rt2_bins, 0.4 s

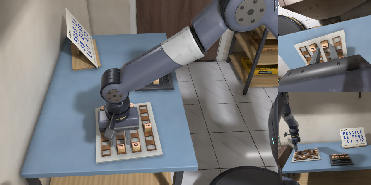R 609 190 57, -1 -1 -100, 91 41 -1, 31. Camera 406 643 698, 22 -71 -67, -96 -29 -1

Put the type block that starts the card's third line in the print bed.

0 129 130 126 128 129 129 183
